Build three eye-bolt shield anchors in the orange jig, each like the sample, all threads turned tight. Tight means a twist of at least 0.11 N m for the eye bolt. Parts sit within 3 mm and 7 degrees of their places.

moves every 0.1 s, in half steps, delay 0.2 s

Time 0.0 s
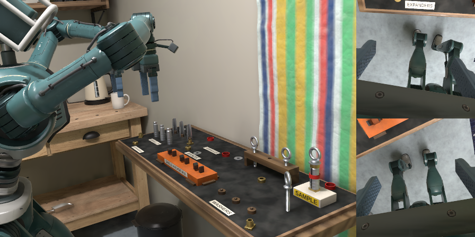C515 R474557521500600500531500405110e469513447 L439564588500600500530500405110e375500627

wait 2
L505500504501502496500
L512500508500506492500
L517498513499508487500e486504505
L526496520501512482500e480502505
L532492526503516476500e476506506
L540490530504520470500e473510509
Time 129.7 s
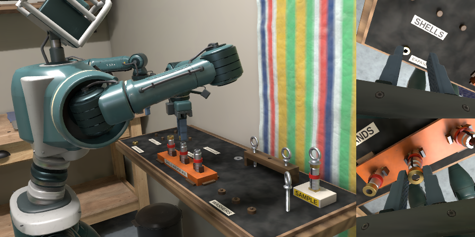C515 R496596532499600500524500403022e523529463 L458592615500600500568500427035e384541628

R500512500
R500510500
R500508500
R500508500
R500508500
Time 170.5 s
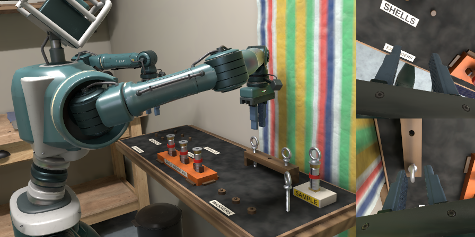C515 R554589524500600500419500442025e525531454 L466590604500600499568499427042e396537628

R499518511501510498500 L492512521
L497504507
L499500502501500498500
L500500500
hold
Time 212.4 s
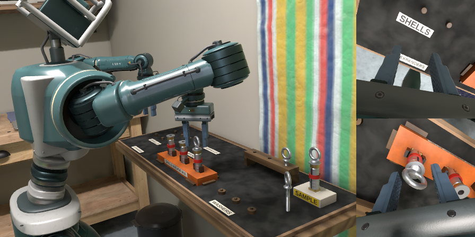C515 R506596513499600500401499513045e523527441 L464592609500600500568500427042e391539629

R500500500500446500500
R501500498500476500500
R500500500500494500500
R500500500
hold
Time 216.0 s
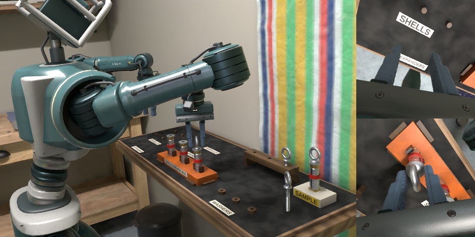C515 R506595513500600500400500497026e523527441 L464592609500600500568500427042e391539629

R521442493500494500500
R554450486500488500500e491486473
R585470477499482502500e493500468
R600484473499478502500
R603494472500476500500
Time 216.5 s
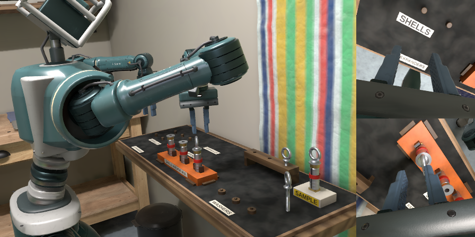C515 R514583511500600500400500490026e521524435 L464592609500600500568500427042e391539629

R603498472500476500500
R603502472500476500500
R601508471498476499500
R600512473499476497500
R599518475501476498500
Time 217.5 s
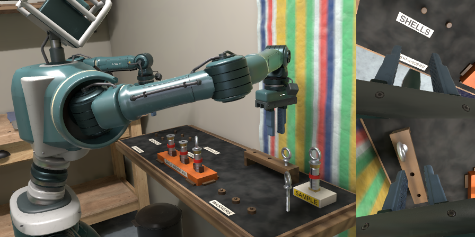C515 R567588498499600500413499452026e524534436 L464592609500600500568500427042e391539629

R506514501
Re499492502
R500500500500500500500
hold
R500502500
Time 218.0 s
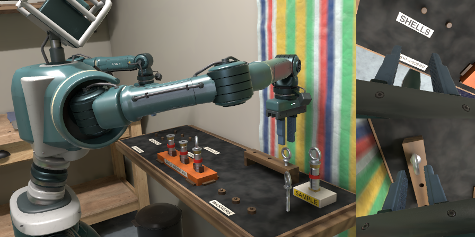C515 R570592497500600500414500449026e524535437 L464592609500600500568500427042e391539629

R500512500500504500500
R500524500500506500500
R500532500
R500536500
R500534500
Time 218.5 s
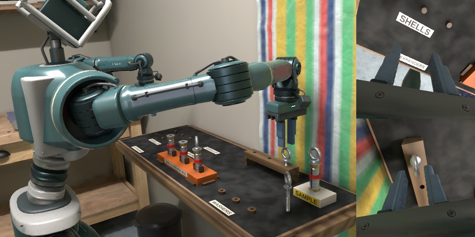C515 R570596497500600500413500451026e524537437 L464592609500600500568500427042e391539629

R500530500
R500520500
R500510500
hold
hold
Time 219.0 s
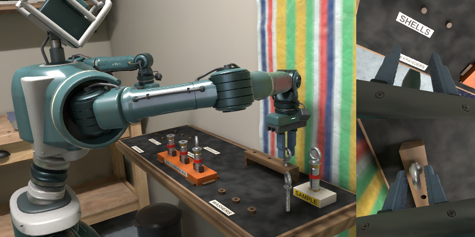C515 R570603497500600500413500451026e525539437 L464592609500600500568500427042e392539629

hold
R500500500500500500481
hold
hold
hold
hold
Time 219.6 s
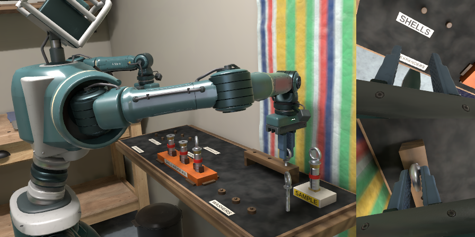C515 R570604497500600500413500451008e525540437 L464592609500600500568500427042e391539629

hold
R500494500
R500480500
R500458500
R498436499
R489422504
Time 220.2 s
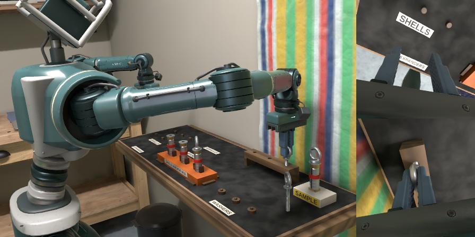C515 R570599497500600500413500451008e525538437 L464592609500600500568500427042e391539629

R471422515
R445434527
R424452537
R413470542
R408478547e494474504
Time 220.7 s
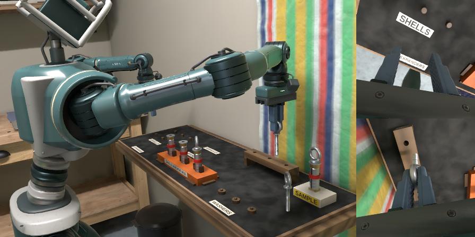C515 R559581502500600500413500451008e523530436 L464592609500600500568500427042e392539629

R406480548e496474513
R406482548
R406484548
R407486546
R407488546
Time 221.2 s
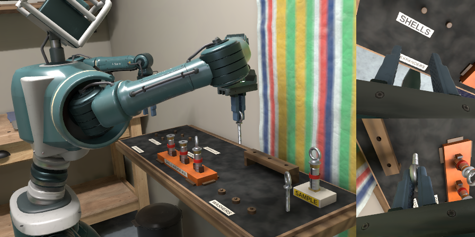C515 R534576514500600500413499451008e522525440 L464592609500600500568500427042e392539629

R406490548
R406492548
R408494547502502501500e491474551
R415500543
R427504536
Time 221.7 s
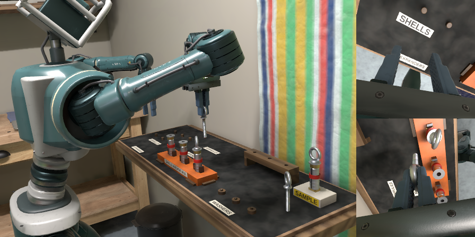C515 R508574526499600500412499452008e521519452 L464592609500600500568500427042e392539629

R447508527
R467512517
R483512507
hold
hold
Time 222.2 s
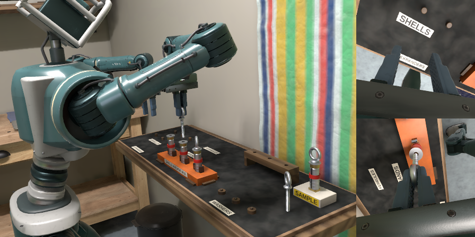C515 R496577533499600500412499452008e520517461 L464592609500600500568500427042e392539629

R500500500
hold
R500502500
R502508501503502499500
R502512501
R502512501
R502510501
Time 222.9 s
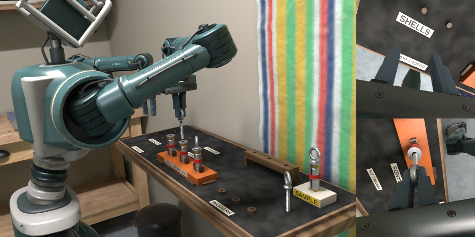C515 R496578533499600501412500453008e520518460 L464592609500600500568500427042e391539629

R500508500
R500508500
R500508500
R500508500
R500504500502500501500
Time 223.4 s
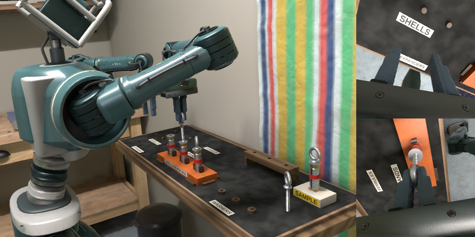C515 R496581533499600501412500453008e520519461 L464592609500600500568500427042e391539629

hold
hold
hold
R497506501
R497514501
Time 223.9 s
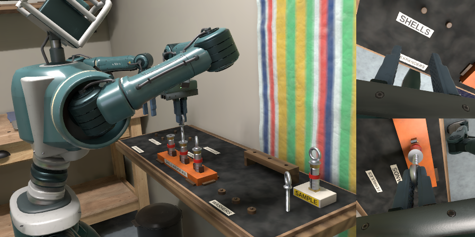C515 R496581533499600502412500453008e521520460 L464592609500600500568500427042e391539629

R499522502
R500524500
R500528500
R500530500
R500528500
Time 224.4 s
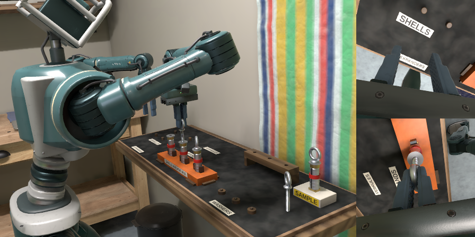C515 R495587533499600502412500453008e522523461 L464592609500600500568500427042e391539629

R500524500
R500518500
R500510500
hold
hold
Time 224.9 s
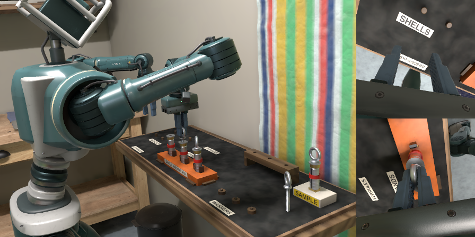C515 R495593533499600502412500453008e522525462 L464592609500600500568500427042e391539629

hold
R500500500500500500537
hold
hold
hold
hold
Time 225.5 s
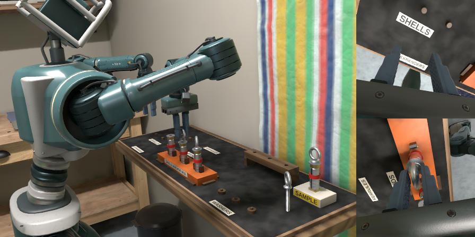C515 R495593533499600502412500453026e522525462 L464592609500600500568500427042e391539629

hold
hold
hold
R500500500500486500500
R500500500498460499500e501502503
R501502498498430499500
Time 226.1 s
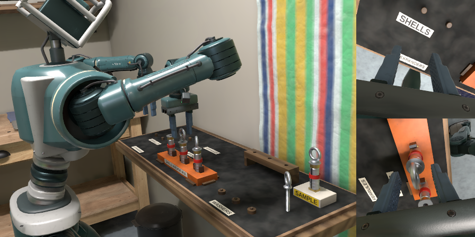C515 R495593533499600502412500452045e522526462 L464592609500600500568500427042e391539629

R501502498501402498500
R501502498501386498500e504512497
R500502500501380498500
R500502500499380497500
R502502501499380497500
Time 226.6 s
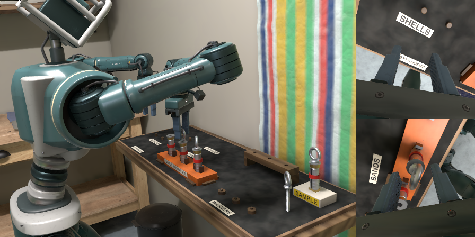C515 R496593533499600501474501404045e523529462 L464592609500600500568500427042e392539629

R500502500498380499500
R500502500498380499500
R501502498500380500500e502512501
R501502498500380500500
R500502500500392500500
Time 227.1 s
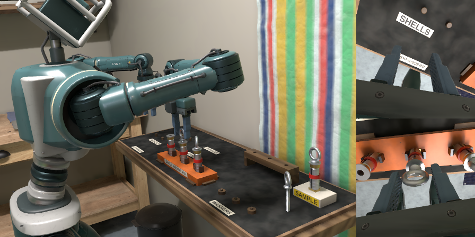C515 R495594533499600500575501434045e524534462 L464592609500600500568500427042e391539629

R500502500500412500500
R500502500500442500500
R500500500501474498500
hold
hold
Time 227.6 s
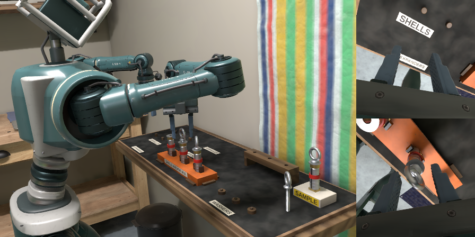C515 R496594532499600500600501506045e525536462 L464592609500600500568500427042e391539629

hold
R500500500500502500462
hold
hold
hold
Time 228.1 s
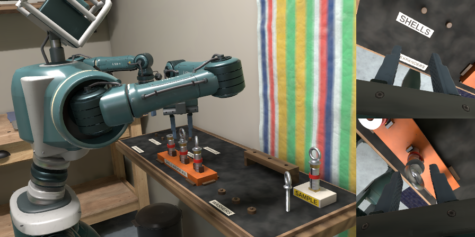C515 R496594533499600500600500506032e525536462 L464592609500600500568500427042e391539629

hold
hold
hold
hold
R500500500500512500500
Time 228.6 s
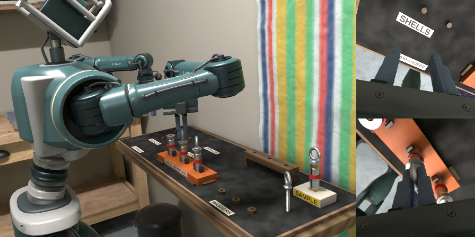C515 R496594533499600500600501506008e525536462 L464592609500600500568500427042e391539629

R499502502500536500500e497492505
R499502502499566502500
R499502502499596502500
R500502500500614500500e496486503
R500502500500620500500
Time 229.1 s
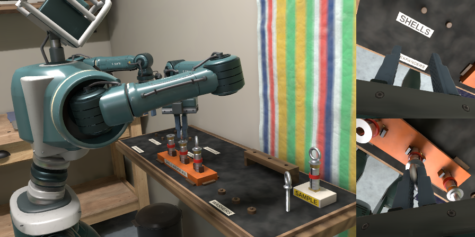C515 R495594533499600500592501461008e524535463 L464592609500600500568500427042e392539629

R500502500500620500500
R500502500500620500500e496482500
R500502500500620500500
R500502500500620500500
R500502500500620500500
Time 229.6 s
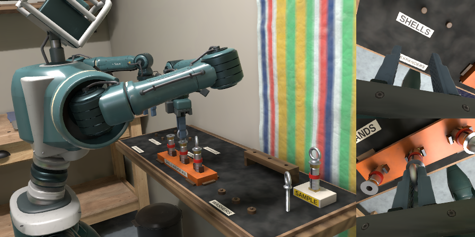C515 R495594533499600500506500400008e523530463 L464592609500600500568500427042e391540629

R500502500500620500500e496480500
R500502500500620500500
R500502500500620500500
R500502500500620500500e495482502
R498502499499620502500
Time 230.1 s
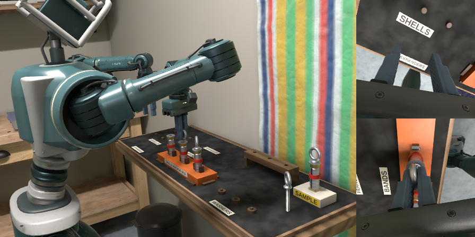C515 R496594533500600500413500451008e522526463 L464592609500600500568500427042e392539629

R498502499499620502500e492478503
R498502499500620500500
R498500499500620500500
R498502499499620502500e489474504
R497502501499620502500
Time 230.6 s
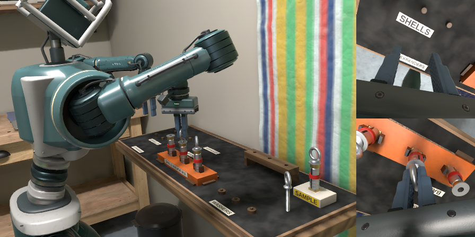C515 R496594533500600500417500556008e520520464 L464592609500600500568500427042e392539629

R497502501499618502500
R497502501499620502500
R497502501499620502500
R496502500499620502500e481468506
R496502500502620501500
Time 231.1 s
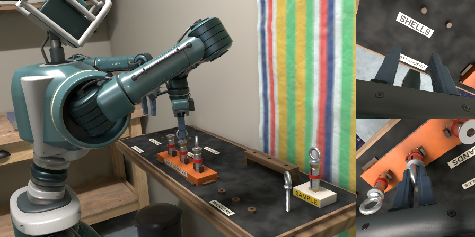C515 R496595533500600500514501599008e517513465 L464592609500600500568500427042e392539629

R497502501500606500500
R497502501499582502500
R497502501501552503500
R498502499501524503500
hold
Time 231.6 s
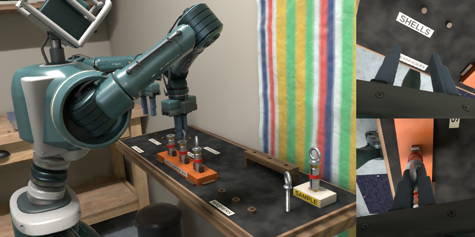C515 R496595533500600500583500555008e512506467 L464592609500600500568500427042e392539629

hold
R497500501499498502537
hold
hold
hold
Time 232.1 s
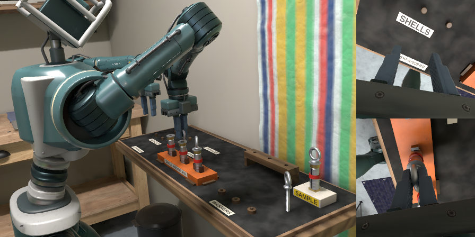C515 R495595533500600500585500553019e512506467 L464592609500600500568500427042e391539629

hold
hold
R500500500500496500500
R501500498500472500500
R501500498500444500500
